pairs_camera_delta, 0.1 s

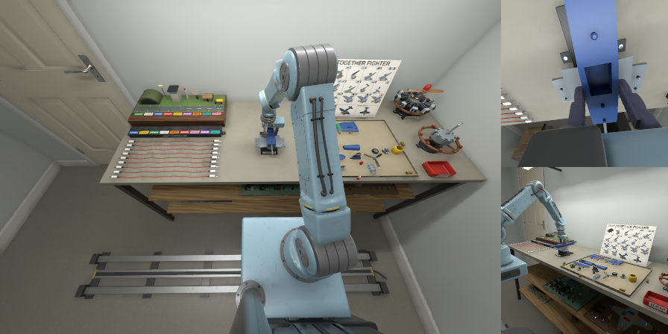R 79 -170 835, 0 53 85, 100 -1 1, 43. Base. Camera 722, 0 -53 -85

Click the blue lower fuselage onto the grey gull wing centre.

position x=-1 y=+4 z=+7 rotation rx=+0.0 ry=+0.0 rz=+0.0 grip=-9
